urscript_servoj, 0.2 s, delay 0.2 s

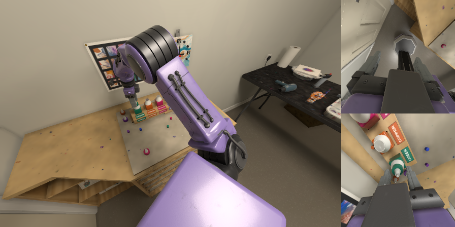R joints 138 -3 -16 82 34 -69 135, 575 -322 1019, 0 0 -100, -72 70 0, 45. L joints 156 53 62 114 -1 -125 101, 360 201 1229, 0 0 -100, 0 -100 0, 94. Torso joints 766. Base. Head -52 48. Camera 99 -62 1480, 41 -52 -75, -79 -62 0
servoj([2.4076, -0.0561, -0.2747, 1.4270, 0.5911, -1.1956, 2.3600]) # right
rq_move(133) # right
servoj([2.7220, 0.9168, 1.0905, 1.9970, -0.0182, -2.1880, 1.7554]) # left
rq_move(0) # left
set_torso([0.766])
set_base([0.000, 0.000, 0.0000])
set_head([-0.9068, 0.8459])

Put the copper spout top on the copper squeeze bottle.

servoj([2.3345, 0.0564, -0.0769, 1.1223, 0.4246, -1.4358, 1.7142]) # right
servoj([2.7186, 0.9151, 1.0903, 1.9936, -0.0203, -2.1873, 1.7529]) # left
